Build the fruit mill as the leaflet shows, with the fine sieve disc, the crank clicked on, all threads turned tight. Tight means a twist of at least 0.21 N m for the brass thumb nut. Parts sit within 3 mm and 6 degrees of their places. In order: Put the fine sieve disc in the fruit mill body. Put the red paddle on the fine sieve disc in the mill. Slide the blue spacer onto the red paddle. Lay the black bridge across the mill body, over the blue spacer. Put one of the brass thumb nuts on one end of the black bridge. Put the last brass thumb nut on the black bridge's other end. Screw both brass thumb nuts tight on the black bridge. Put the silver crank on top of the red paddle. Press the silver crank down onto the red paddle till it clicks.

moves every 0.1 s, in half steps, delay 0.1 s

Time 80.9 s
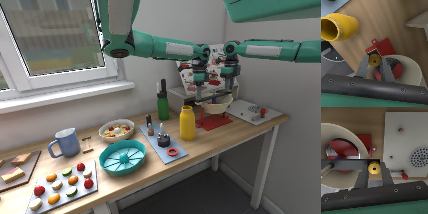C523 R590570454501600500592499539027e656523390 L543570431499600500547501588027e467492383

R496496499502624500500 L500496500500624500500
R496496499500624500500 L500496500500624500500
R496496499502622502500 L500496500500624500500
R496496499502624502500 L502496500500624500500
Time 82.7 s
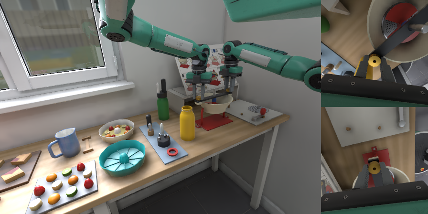C523 R590570454501600500539500408027e637535377 L543570431499600499588500453027e467482388

R498496500502450500500 L502496500502448498508
R498496500500404500500 L504496501502404498500
R500498498500380500500 L500498498500382500500
R500498498500376500500 L500498498500378500500
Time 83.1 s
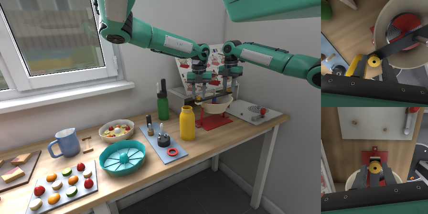C523 R589569454501600501576500435035e645531382 L543570431500600500600500498035e467485387

R501498496498378500500 L498498498500378500500
R498496498498380500500 L498498498502378500500
R498498498498380500500 L497498497500378500500e504536482
R499498496500376500500 L498498498500376500500
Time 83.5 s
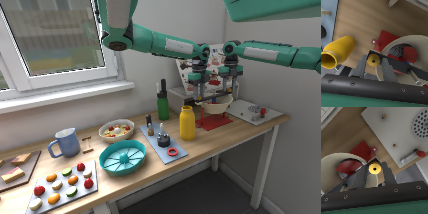C523 R589570454501600500596499529035e655523389 L543570431500600499555501583035e467492383

R501498496500378500500 L498500498500378500500
R500496498498376500500 L499498496502376500500
R498496498498376500500 L499498496502376500500
R498498498498378502500 L498498498500378500500
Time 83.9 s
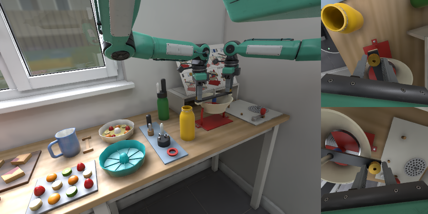C523 R590569454501600500547499589035e662514396 L543570431500600499480500598035e468499379

R498498498500378500500 L498500498500376500500e515542477
R498498498500394500500 L498498498502394500500
R498496498500478500500 L499498496502478500500
R500496498500568500490 L498496498500568500490
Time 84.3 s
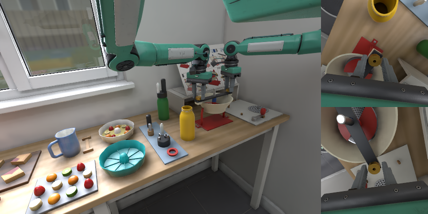C523 R590569454500600500477500597035e665509400 L543570431500600500420500561035e469504376

R499498496500612500500 L498498498500612500500
R497498497502624500500 L500498498500624500500
R497498497502624500500 L500498498500624500496
R496498499502624500496 L500498498500624500500
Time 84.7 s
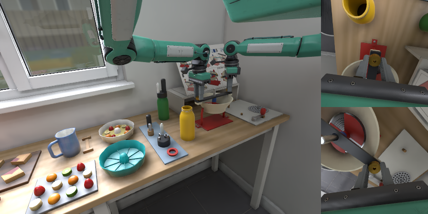C523 R590569454500600500548499588028e661516395 L543570431499600500482500598027e467496381

R496498499502626500500 L500498498500624500500e500470518
R496498499502624502500 L500498498500624500500
R496498499502624502500 L500498500500624500500
R496498499502622502500 L500498500500622500500
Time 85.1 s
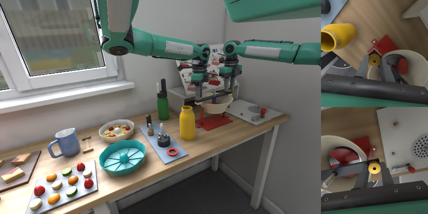C523 R590569454500600500599499516027e654525388 L543570431499600500566501575027e467490384

R496498499502622502500 L500496500500622500500
R496496499500618502500 L500496500500616500500
R496498499500590502500e458522479 L502496500500590500500
R496496499502560500500 L502496500500560500500
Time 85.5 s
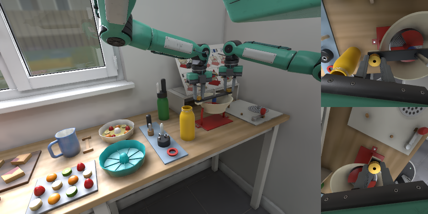C523 R590570454500600500577500436027e644532381 L543570431499600499600501500027e467484387

R496496499502544500500 L502496500500544500500
R496496499502542500500 L502496500500542500500
R496496499500540502500 L502496500500540498500
R496496499500530502510 L504496501502530498510
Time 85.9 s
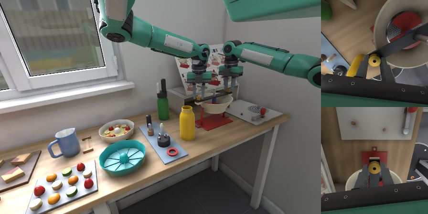C523 R590570454501600500552500414027e639534378 L543570431499600499594500466027e467481388

R496496499502474500508 L504496501502474498508e501514494
R498498500502414500500 L500498498500414500500
R502498498500384500500 L497500495500382500500
R501498496498376500500 L498498498502376500500
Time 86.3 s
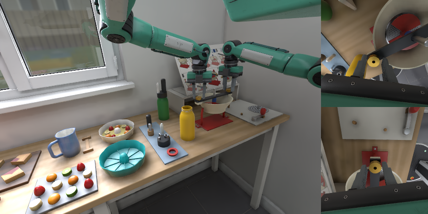C523 R589569454500600501576500435035e646531382 L543570431499600499600501497035e467485387

R499498496500378500500 L498498498500378500500
R498498498500378500500 L498498498500376500500
R500498498500376500500 L499500496500376500500
R500498498498376500500 L498498498502376500500
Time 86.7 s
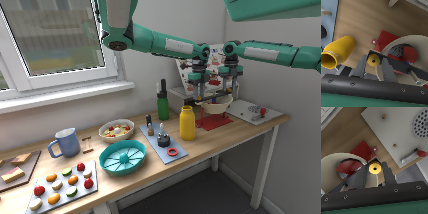C523 R589570454500600501598499519035e656522389 L543570431499600499564501577035e467491384

R498496498498378500500 L498498498502378500500e504538480
R498496498500376500500 L498498498502376500500
R499498496500378500500 L498500498500378500500
R498498498500378500500 L498498498500378500500
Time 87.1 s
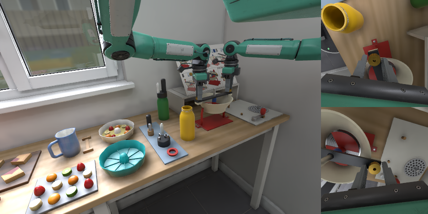C523 R589570454500600501536499593035e663514396 L543570432500600499470501595035e468499379

R498498498498378500500 L499498496502376500500
R500496498498396500500 L499498496502394500500
R498496498500476500500 L498498498500476500500
R498498498502566500489 L498498498500568500490e499484512
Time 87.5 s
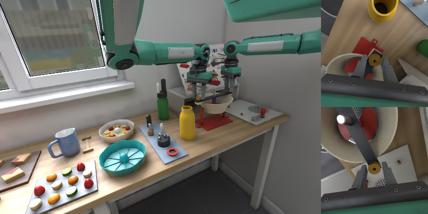C523 R590569455500600500476500597035e665509400 L543570431500600499420500560035e469503376

R499498496500614500500 L498498500500614500500
R498498498500624500500 L498498498500622500500
R498496498502626500500 L498498498500624500500
R498496498502616500500 L498498498500618500500
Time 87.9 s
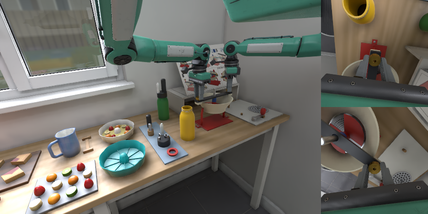C523 R590570454500600500549500587028e661516395 L543570431499600499482501598027e468496381

R498496498500588500496 L498498498500590498497
R498496498500560500500 L498498500500560498500
R498496498500544500500 L498498500500544500500
R498496498500540500500 L500498500502540500500
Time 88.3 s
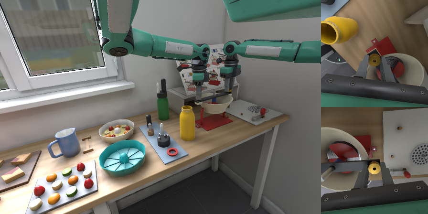C523 R590570454500600500591500542027e657521391 L543570431500600499544501590027e467492383

R498496498500540500500 L500498500502540500500
R497496497502546500500 L500498500500546500500
R497496497502574500500 L500498500500574500500
R497496497502604500500 L500498500500604500500
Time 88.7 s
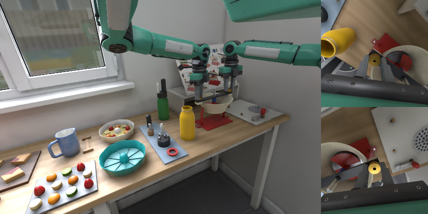C523 R590570454500600501599499513027e654525387 L543570431499600499569501573027e467489385

R496496499500618502500e453534472 L500498500500618498500
R496496499500622502500 L502498500500622498500
R496496499502624502500 L502498500502624498500e507478514
R496496499502606500510 L502498500502608498508
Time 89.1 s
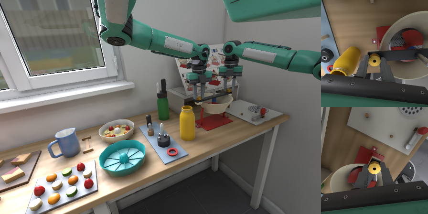C523 R590570454501600500567500426027e643532380 L543570431499600499599500485027e467483388

R496496499502524500508 L502496500502526500500
R498498498500434500500 L500498500500434500500
R500498498500388500500 L500500498500386500500
R501498496500378502500 L501498496500378500500
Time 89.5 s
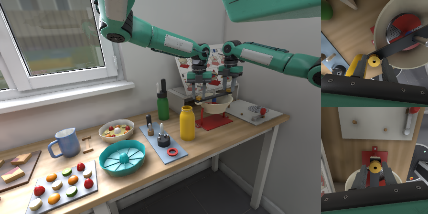C523 R589569454501600501582500443035e646531382 L543570431500600499600501508035e467484387

R501498496500376500500 L499496496502376500500e499534484
R499498496500378500500 L497498495502378500500
R498496498498378500500 L497500497500378500500
R498498498498378500500 L498500500500376500500
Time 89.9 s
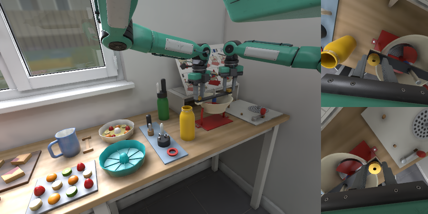C523 R589569454500600501596500529035e656522390 L543570431500600499556501583035e467491384

R500498498500376500500 L498500498500376500500
R500498498500378500500 L500498498502378500500
R500496498500378500500 L498496498502378500500e508538479
R498498498498378500500 L499498496502376500500
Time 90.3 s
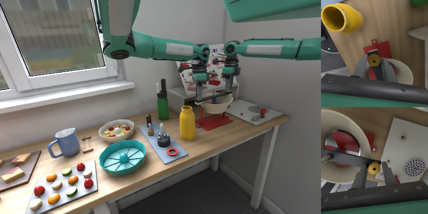C523 R589569454500600501547499588035e663514396 L543570432499600499481501598035e468498380

R498498498498376500500 L499500496500376500500
R498498498500384500500 L498498498500384500500
R498498498500426500500 L498498498502426500500
R501496496500472500500 L498498498
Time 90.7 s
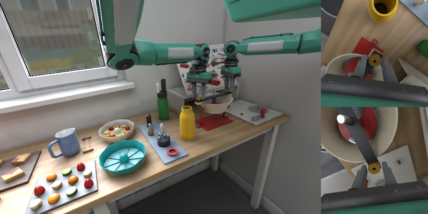C523 R589570454500600500466500594035e666507401 L543570431500600499414500551035e469505375

L498498498500496500500
hold
hold
R496498499500550500500 L498498498500550500500
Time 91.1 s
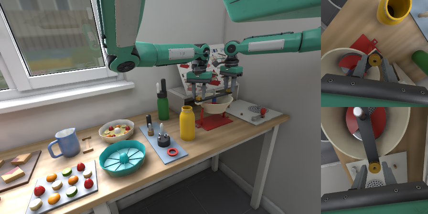C523 R590569454500600500461500592035e666507401 L543570431500600499411500546035e470505375

R497498497502600500489 L498498498500600500490
R499498496502622500500 L498496498500622500500
R500498498500622500500 L500498498500622500497e494468519
R498498498500624500500 L498498498500624498500
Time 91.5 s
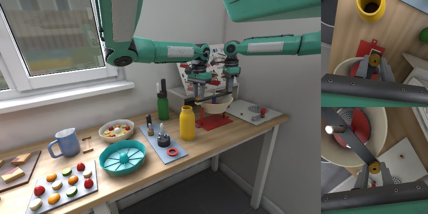C523 R589569454500600500538500592027e663514396 L543570431499600499471501596027e468498380

R498498498500624500496 L498498498500624498500
R498498498500622500500 L498498498500622500500
R498498498500618500500 L500498498500618500500
R498498498502590500500 L500498500500590500500
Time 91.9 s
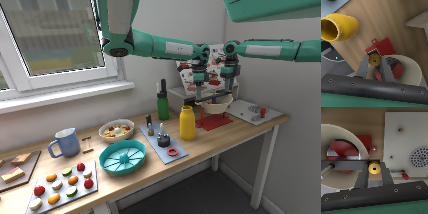C523 R590569454500600500596500529027e656522390 L543570431500600499555501584027e467491384

R498498498500486500500 L498498498500486500500
L498498498500452500505
hold
hold
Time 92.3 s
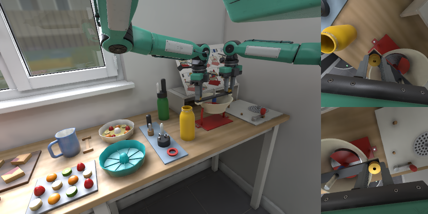C523 R590569454500600500594500534027e657522390 L543570431500600499550501586027e467491384

hold
R498498498500522500490 L500498498500522500490
R498498498500542500500 L500498498500542500500
R498498498500534500500 L500498498500536500500
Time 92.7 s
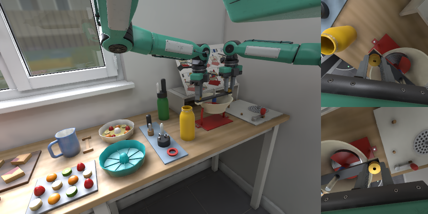C523 R590569454500600500598500520026e656523389 L543570431499600499561501579026e467490384

hold
hold
hold
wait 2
R498498498500516500500
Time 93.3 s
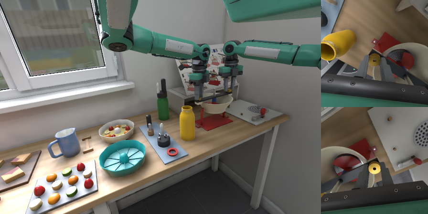C523 R590569454500600500599500515026e655524389 L543570431499600499566501575026e467489385

R498498498500532500500
R498498498500538500500
R498498498502536500500
R498498498502524500500
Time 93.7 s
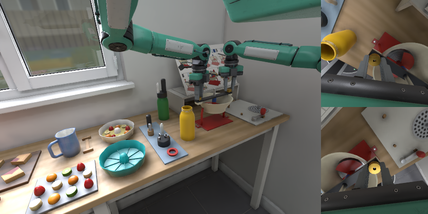C523 R590569454500600500599500490026e653526387 L543570431499600499566501575026e467489385

R498498498500512500500
hold
hold
R498498498500502500520 L498498498502502498520
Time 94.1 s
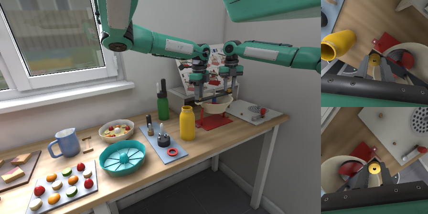C523 R590569454500600500599500487030e652526387 L543570431499600499566501575026e467489385

hold
hold
L498498498500500500500
R498498498500508498500 L498496498
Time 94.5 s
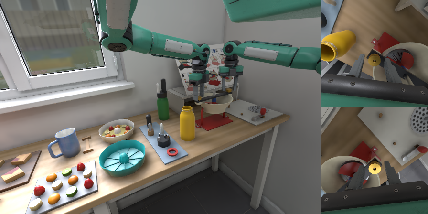C523 R590570454500600500599500486046e652526386 L543570431500600499567501575046e467489384

R498496498500550498500 L498484498
R498494498502588500500 L497472495
R499484496502568500500 L481462482
R501474494500528500500 L466460466
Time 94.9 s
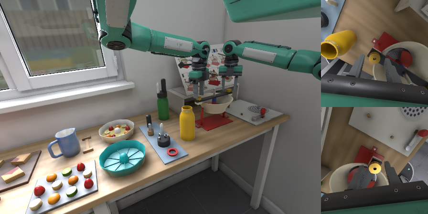C523 R590568454500600500585500447046e647530383 L542565430500600499567501575046e464487384

R508468483500510500500 L447458450
R519470467500510500500 L435456439
R541476451500516500500 L428454434
R561482443500522500500e551504454 L429452430
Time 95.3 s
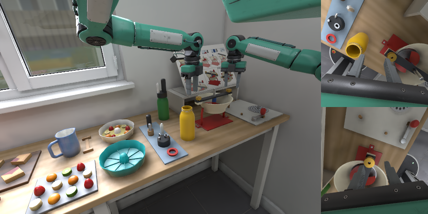C523 R596562447500600500578500437046e651531378 L527555417500600500567500575046e448482378

R570492451500522500500e569490464 L431452430500500500500
R566504467498520500500e567484473 L432454434
R565528475498522500500e551492464 L432458436500500500500
R561554474498526500500e536502448 L437462442
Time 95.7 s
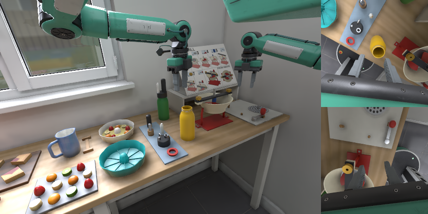C523 R609564441500600500568500427046e664530370 L515546405500600500567500575046e431476366

R551576474500528500500 L450470455
R539588478500528500500 L468480469
R528588482500526500500 L485490483
R521580486500522500500
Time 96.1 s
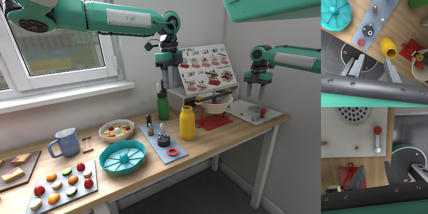C523 R617582436500600499552499415046e667532358 L508542398500600500567499575046e424473359

R515558489500516500500
R508536491500512500500
R503514495
R501504496
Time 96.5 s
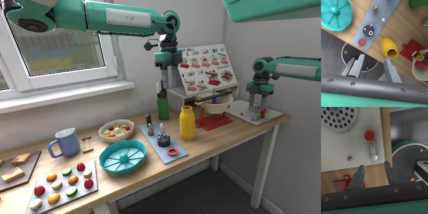C523 R620591435499600499544499410046e665534354 L508542398500600500567500575046e424473359

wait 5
R500498498
hold
hold
R500514500502502500500
R500532502504504499500
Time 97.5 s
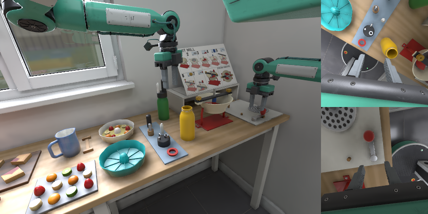C523 R620591435499600499544499410046e665534354 L508542398500600500567500575046e424473359

R498558500
R498572500
R498564500
R500542500
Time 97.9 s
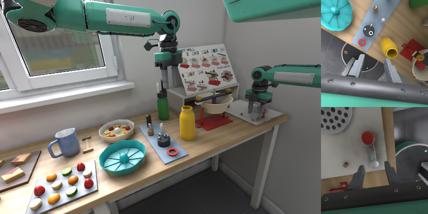C523 R619604435500600500543500410046e661536353 L508542398500600500567500575046e424473359

R500518498
hold
hold
R500498498500500500460
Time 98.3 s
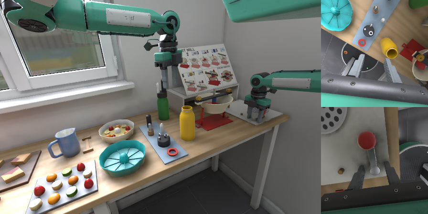C523 R619608435500600501543501410046e660536353 L508542398500600500567500575046e424473359

R500498498500500500460
R500498498500500500469
hold
hold
hold
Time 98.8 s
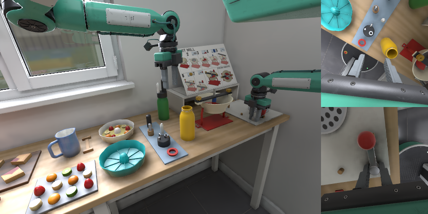C523 R619608435500600500543500410023e660536353 L508542398500600500567500575046e424473359

R500484498
R498468500e511494506
R494448501
R485432501
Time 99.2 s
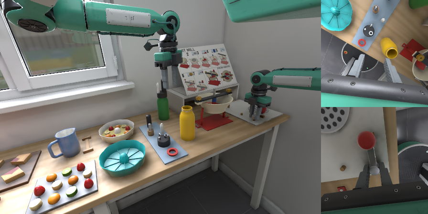C523 R619600436500600501543501410023e662535354 L508542398500600500567500575046e424473359

R469414504
R454406505
R445402507
R446404505
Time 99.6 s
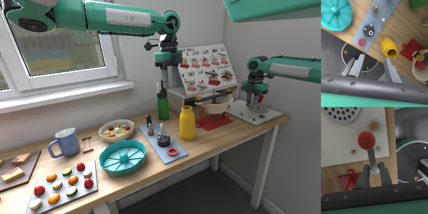C523 R610584437500600501543501410023e660536358 L508542398500600500567500575046e424473359

R446404505e470500545
R443404506e465498550
R437414507e454500554
R427420509e456492564
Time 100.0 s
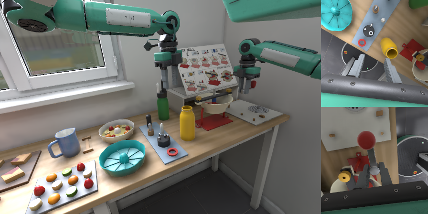C523 R598564439500600501543501410023e652535367 L508542398500600500567500575046e424473359

R414438510e466478581
R405454513e475466591
R401474514e475462591
R405488513e472460582
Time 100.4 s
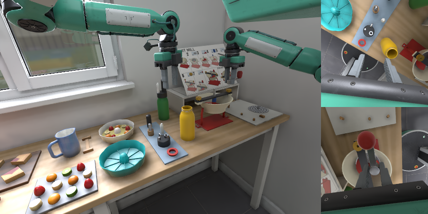C523 R578554442500600500543500410023e646530385 L507542398500600500567500575046e424473359

R427496509e476466562
R452498504e485474544
R478498499e495486523
hold
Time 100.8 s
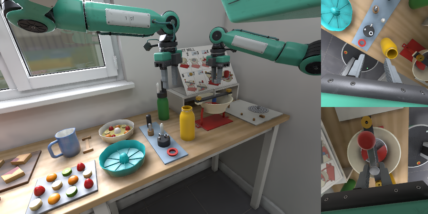C523 R567554443500600500543500410023e642524394 L507542398500600500567500575046e424473359

hold
hold
R500500500
hold
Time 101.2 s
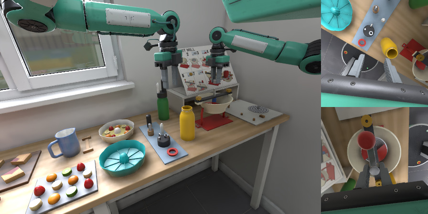C523 R567554443499600500543500410023e643524395 L508542398500600500567500575046e424473359

R498506498
R497518497502500500500
R496528499
R498528500
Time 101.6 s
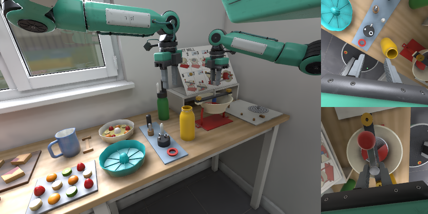C523 R566558443499600501543501410023e642525394 L508542398500600500567500575046e424473359

R500528498
R500526498
R502526498
R502524498
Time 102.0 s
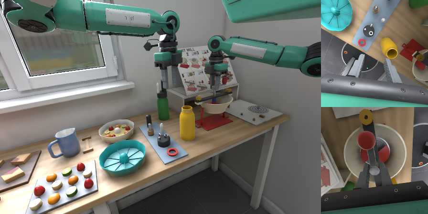C523 R566563443499600501543501410023e642526392 L508542398500600500567500575046e424473359

R503520497
hold
R502520498
hold
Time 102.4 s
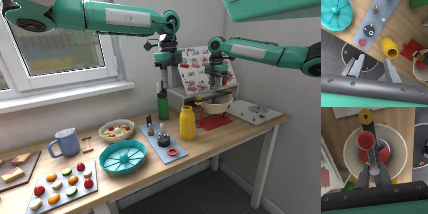C523 R566564443499600501543501410023e642526392 L507542398500600500567500575046e424473359

hold
R503514497
R502508498
R502502498
R502498498500500500513
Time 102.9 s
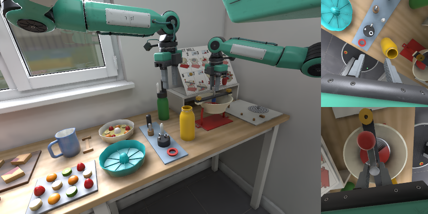C523 R566564443499600501543501410023e642526392 L507542398500600500567500575046e424473359

hold
hold
R501496496
R501494496
